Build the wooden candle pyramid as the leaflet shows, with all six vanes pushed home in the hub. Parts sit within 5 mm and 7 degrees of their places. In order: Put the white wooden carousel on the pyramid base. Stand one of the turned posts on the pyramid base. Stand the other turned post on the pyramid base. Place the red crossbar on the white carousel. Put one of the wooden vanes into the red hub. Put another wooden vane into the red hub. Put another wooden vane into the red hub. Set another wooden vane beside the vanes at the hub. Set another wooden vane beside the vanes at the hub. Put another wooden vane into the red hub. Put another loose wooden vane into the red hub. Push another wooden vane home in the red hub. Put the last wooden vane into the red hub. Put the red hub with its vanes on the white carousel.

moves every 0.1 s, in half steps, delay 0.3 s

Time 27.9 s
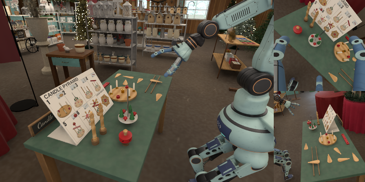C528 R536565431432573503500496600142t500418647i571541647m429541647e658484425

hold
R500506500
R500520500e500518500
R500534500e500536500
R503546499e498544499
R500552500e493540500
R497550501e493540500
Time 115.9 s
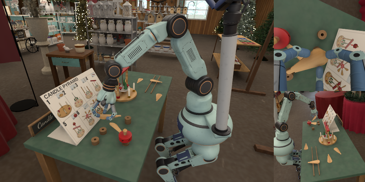C528 R460624404479596482417492555042t500469634i520512634m473516635e544518444

R479522470471512478500
R481522471471510478500
R482522473473510479500
R484524477474508481500
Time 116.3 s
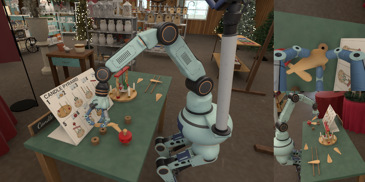C528 R455629396490593464425517564042t500469634i520512634m473516635e534526442

R494526484481506485500
R503530492489504491500
R509532497
R512534501
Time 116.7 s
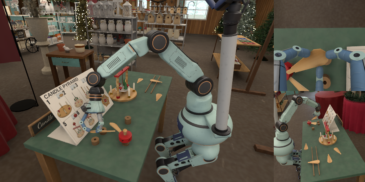C528 R452634390501585447434540564042t500469634i520512634m473516635e525535442

R511532502
R511528502
R506518502
hold
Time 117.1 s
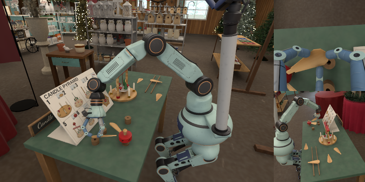C528 R454641389502583445436544563042t500469634i520512634m473516635e522539442

hold
hold
R500496500503500502500
R503492499507502504500
R504494501
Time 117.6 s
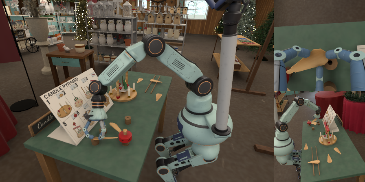C528 R455644389502583445436543563042t500469634i520512634m473516635e521540442

R506498502
R506500502
R507498500502500501500
R507494500504500505500
